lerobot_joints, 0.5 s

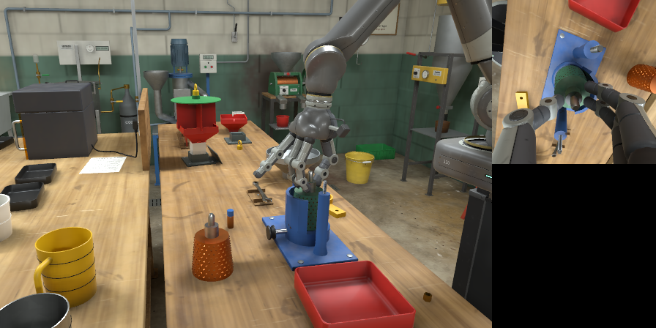R joints 46 19 34 121 -25 45 -23, 513 -125 164, 10 1 -100, 99 12 10, 34, tips 0 -30 176, 30 27 178, 0 28 178, -30 125 157. Torso joints 813. Camera 982 648 486, -35 -89 -30, -93 37 0
{"j1.pos": 46.4, "j2.pos": 19.0, "j3.pos": 33.6, "j4.pos": 120.5, "j5.pos": -25.2, "j6.pos": 45.1, "j7.pos": -23.3, "grip.pos": 22, "thumb_x.pos": 0.0, "thumb_y.pos": -29.8, "thumb_z.pos": 175.6, "index_x.pos": 30.3, "index_y.pos": 26.6, "index_z.pos": 177.8, "middle_x.pos": 0.0, "middle_y.pos": 27.7, "middle_z.pos": 177.7, "ring_x.pos": -30.3, "ring_y.pos": 124.9, "ring_z.pos": 156.9, "t1.pos": 812.6}

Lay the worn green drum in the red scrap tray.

{"j1.pos": 46.4, "j2.pos": 19.0, "j3.pos": 33.6, "j4.pos": 120.5, "j5.pos": -25.2, "j6.pos": 45.1, "j7.pos": -23.3, "grip.pos": 16, "thumb_x.pos": 0.0, "thumb_y.pos": -27.7, "thumb_z.pos": 175.6, "index_x.pos": 30.3, "index_y.pos": 19.2, "index_z.pos": 177.8, "middle_x.pos": 0.0, "middle_y.pos": 20.2, "middle_z.pos": 177.6, "ring_x.pos": -30.3, "ring_y.pos": 124.9, "ring_z.pos": 157.0, "t1.pos": 812.7}
